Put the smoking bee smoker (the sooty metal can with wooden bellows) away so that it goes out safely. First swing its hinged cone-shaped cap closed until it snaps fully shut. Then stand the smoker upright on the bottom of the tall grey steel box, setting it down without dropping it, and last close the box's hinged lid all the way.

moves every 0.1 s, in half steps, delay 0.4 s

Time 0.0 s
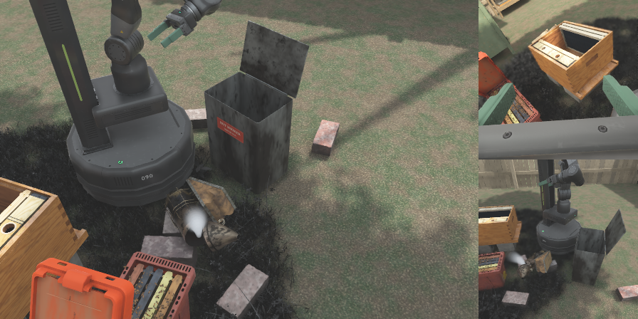C543 R433663563425536445450523583110e405597629

hold
R492508502508504498500
R481520503521512493500
R473532505535520488500
R469542510543526483500
R474546514548526479500
R483544518549524473500
R494540522549522469500
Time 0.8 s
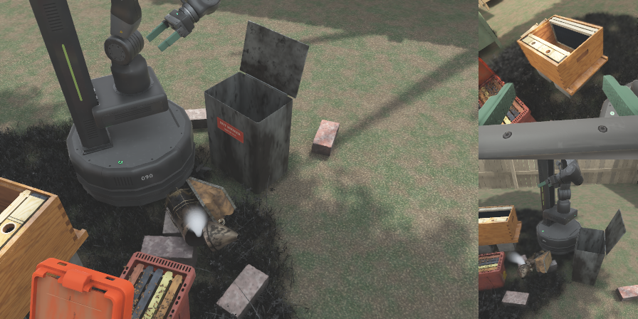C543 R430666563423545454456516588110e405597628

R502536521547520465500
R513528520544518460500
R522522520542516457500
R531514515538514452500
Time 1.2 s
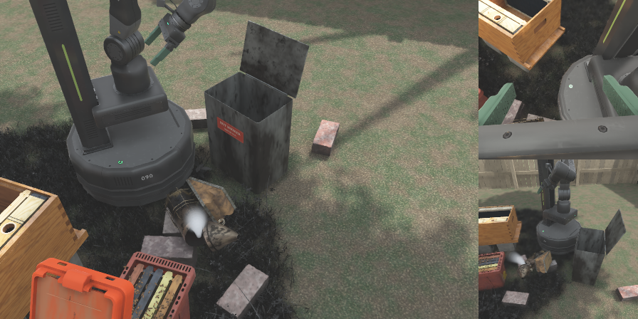C543 R425677567430571494475484596110e403597625

R540506510534512450500
R546496505531510447500
R549486498527510445500
R550476491521510443500
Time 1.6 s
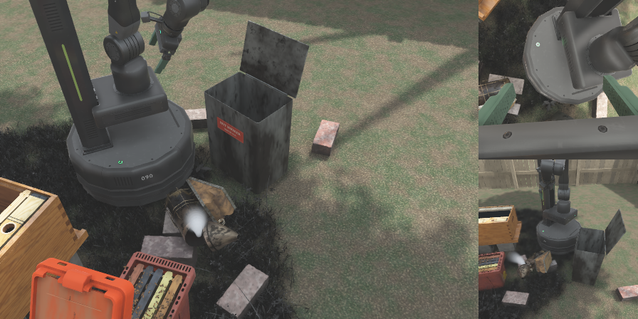C543 R429682570452585523478463590110e402597623

R550470487518508445500
R543468486513506452500
R531472486507504462500
R518482491502502478500
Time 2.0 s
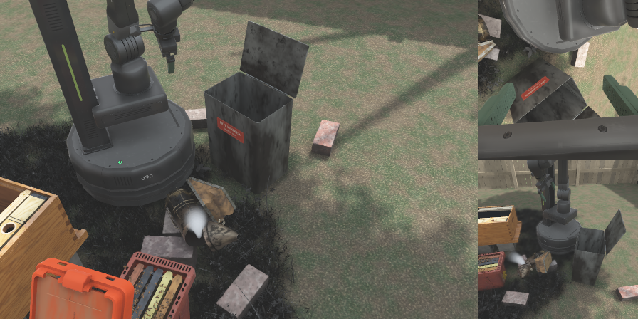C543 R439681570491589545468455583110e400597620

R508492498500502491500
hold
R499500503500500500500
hold
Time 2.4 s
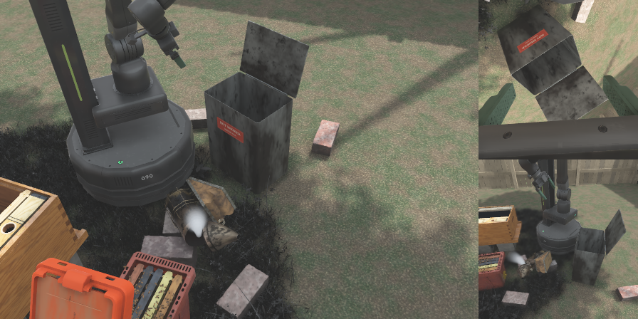C543 R447674567522583552457461581110e398597618

R498518496501508502500
R495548487499522503500
R493578474498538505500
R489600467498550505500
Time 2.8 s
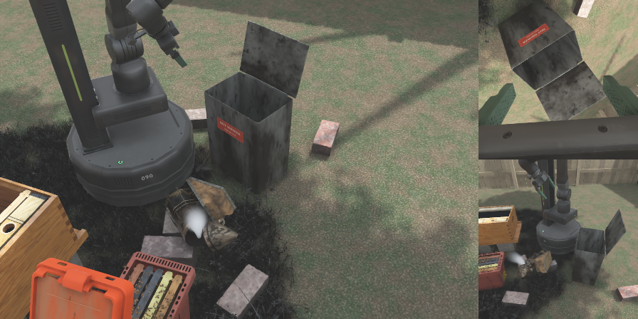C543 R448674567523582552456461581110e398597618

R487612464498554505500
R486616462498556508500
R485616460498558508500
R484616461498556508500
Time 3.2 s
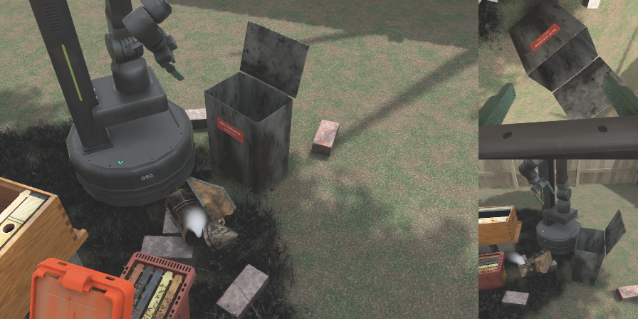C543 R447687563531583546475460588110e398598615

R484616461498556508500
R483616459498556508500
R483616459497556506500
R483616459497558506500
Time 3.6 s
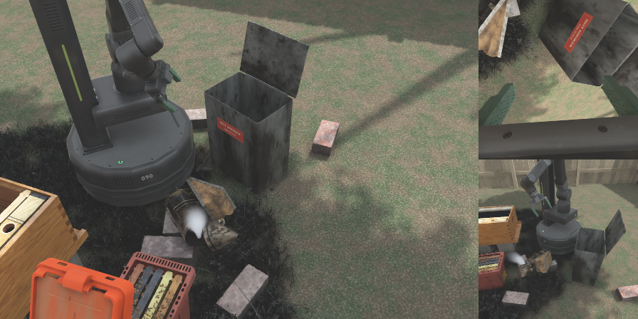C543 R443716553544586527521461590110e402601603

R483614459498556508500
R482610462498554508500
R483594468497546506500
R487572475498534505500
